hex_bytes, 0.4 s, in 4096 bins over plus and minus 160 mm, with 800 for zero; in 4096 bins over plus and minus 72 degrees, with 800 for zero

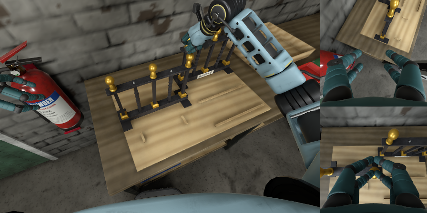R 118 349 522, -23 83 50, 91 0 41, 0, tips 18 -5 131, 19 7 131, -19 9 129, -19 -5 130. L -384 344 270, 40 82 42, 73 0 -69, 51, tips 18 34 131, 19 -34 131, -19 -34 131, -19 34 131. Base. Head -6 56. Camera 696, 0 83 56, 100 0 0

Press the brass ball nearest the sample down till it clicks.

9466C761B800800800FFF80080080080080F7FB80080080080080080080B7FF8078008008008B6800800800800800800800800800800800800800800800800800
